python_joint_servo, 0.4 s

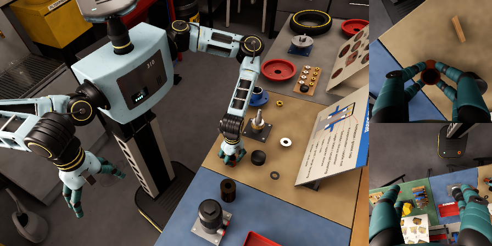R joints 25 123 -3 124 -51 92 116, 318 -353 394, 0 0 -100, 0 100 0, 112, tips 19 -66 131, 19 66 131, -19 66 131, -19 -66 131. L joints 76 36 -106 105 -108 70 144, 408 110 41, 0 0 -100, 33 94 0, 15, tips 18 16 130, 19 -16 130, -19 -16 130, -19 16 130. Torso joints 831. Base. Camera 736 -374 951, -51 42 -75, 74 66 -13
right.servo_j([0.431, 2.150, -0.052, 2.160, -0.896, 1.608, 2.028])
right.gripper.move(0.112)
right.move_thumb(0.019, -0.066, 0.131)
right.move_index(0.019, 0.066, 0.131)
right.move_middle(-0.019, 0.066, 0.131)
right.move_ring(-0.019, -0.066, 0.131)
left.servo_j([1.328, 0.627, -1.851, 1.825, -1.885, 1.219, 2.514])
left.gripper.move(0.015)
left.move_thumb(0.018, 0.016, 0.130)
left.move_index(0.019, -0.016, 0.130)
left.move_middle(-0.019, -0.016, 0.130)
left.move_ring(-0.019, 0.016, 0.130)
torso.move(0.831)
base.move(0.000, 0.000, 0.000)

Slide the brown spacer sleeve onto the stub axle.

right.servo_j([0.433, 2.150, -0.053, 2.162, -0.896, 1.608, 2.029])
left.servo_j([1.438, 0.813, -1.794, 1.990, -1.791, 1.316, 2.447])
left.gripper.move(0.000)
left.move_thumb(0.018, 0.011, 0.128)
left.move_index(0.019, -0.008, 0.127)
left.move_middle(-0.019, -0.009, 0.127)
left.move_ring(-0.019, 0.008, 0.127)
